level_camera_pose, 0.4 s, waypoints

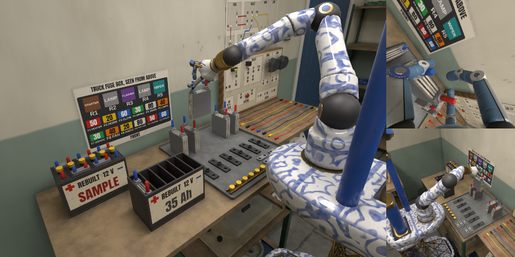R -7 288 1092, -59 49 64, 45 -47 76, 51, tips 0 -43 146, -1 0 135, -48 28 145. Base. Camera 666, -2 45 90, 100 4 0
R498572523441549564545453576051t500500500i500500500m500500500 B500500500

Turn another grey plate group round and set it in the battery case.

R486572493419549532507453588036t500524494m528476495
